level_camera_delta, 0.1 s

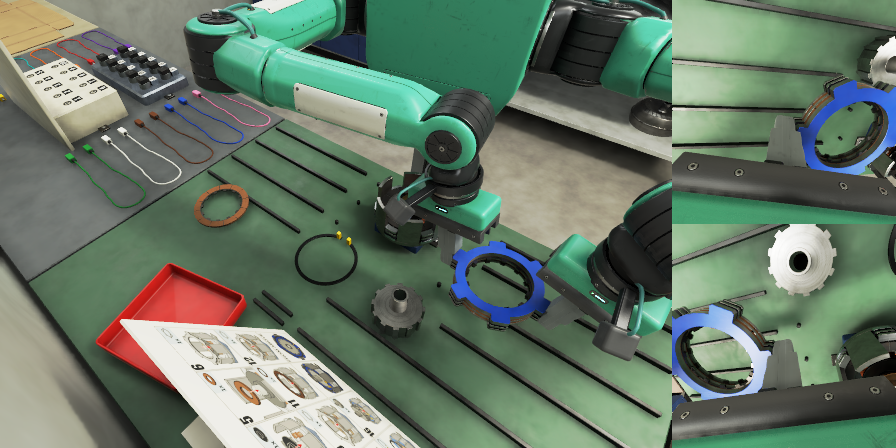R 153 461 341, 13 98 -12, -70 17 69, 0. L 262 459 234, -13 98 13, -70 -19 68, 0. Base. Camera 1418, -3 75 66, 100 3 0

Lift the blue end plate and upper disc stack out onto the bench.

R514528469498494498500 L508529484501494502500 B500500500
